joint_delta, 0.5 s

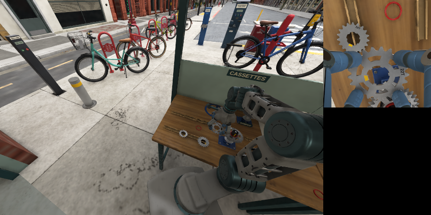R joints 87 -64 -8 126 1 59 67, 330 -278 158, 5 -3 -100, 0 -100 3, 69, tips 0 -42 157, 44 0 157, 0 46 158, -44 0 158. Torso joints 595. Base. Head -12 45. Camera 19 146 719, 69 -15 -71, -21 -98 0

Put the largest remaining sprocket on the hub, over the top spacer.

R564627584390491557340485t500508498i486500497m500485497r513500497 B500500500
